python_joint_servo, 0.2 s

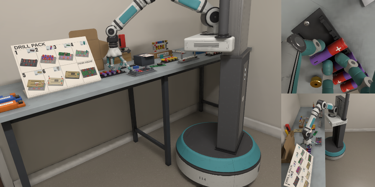R joints -36 52 76 0 52 -34, 584 380 850, 0 0 -100, 35 94 0, 24, tips 0 -22 146, 113 -37 129, 12 15 146, -12 15 146, -113 -36 129. Torso joints 668. Base. Camera -371 1470 1183, 54 -77 -34, -83 -55 -8
arm.servo_j([-0.625, 0.909, 1.326, 0.004, 0.902, -0.594])
arm.gripper.move(0.024)
arm.move_thumb(0.000, -0.022, 0.146)
arm.move_index(0.113, -0.037, 0.129)
arm.move_middle(0.012, 0.015, 0.146)
arm.move_ring(-0.012, 0.015, 0.146)
arm.move_little(-0.113, -0.036, 0.129)
torso.move(0.668)
base.move(0.000, 0.000, 0.000)

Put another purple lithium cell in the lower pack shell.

arm.servo_j([-0.627, 0.915, 1.321, 0.003, 0.904, -0.592])
arm.gripper.move(0.023)
arm.move_thumb(0.000, -0.019, 0.147)
arm.move_index(0.113, -0.037, 0.130)
arm.move_middle(0.010, 0.014, 0.147)
arm.move_ring(-0.010, 0.013, 0.147)
